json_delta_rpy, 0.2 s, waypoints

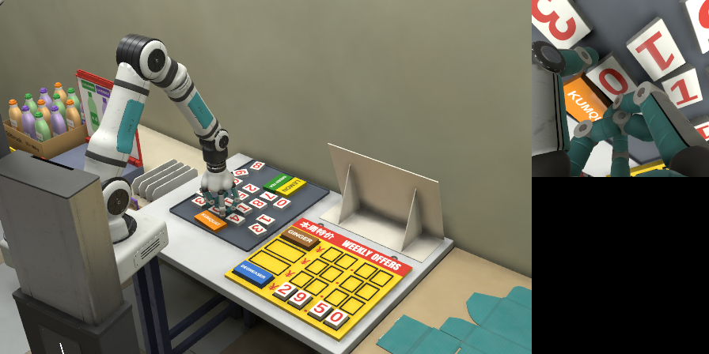R 488 -39 26, 0 0 -100, -18 -98 0, 53, tips 0 -49 147, -14 4 118, 16 22 147, -16 22 147, 20 7 91. Base. Camera -870 -1069 1173, 72 45 -52, 51 -86 -4

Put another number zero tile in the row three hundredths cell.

{"arm": {"position": {"x": -0.5, "y": -0.5, "z": -5.1}, "rotation": {"roll": -0.1, "pitch": -0.2, "yaw": 0.3}, "grip": 0.27, "thumb": {"thumb_x": 0.0, "thumb_y": 4.0, "thumb_z": 0.0}, "index": {"index_x": -3.0, "index_y": 1.6, "index_z": -4.4}, "middle": {"middle_x": -4.0, "middle_y": -6.0, "middle_z": 0.0}, "ring": {"ring_x": 4.0, "ring_y": -5.0, "ring_z": 0.0}, "little": {"little_x": 0.0, "little_y": -0.5, "little_z": 1.9}}, "base": {"forward": -0.2, "left": -0.6, "turn_left": 0.0}}
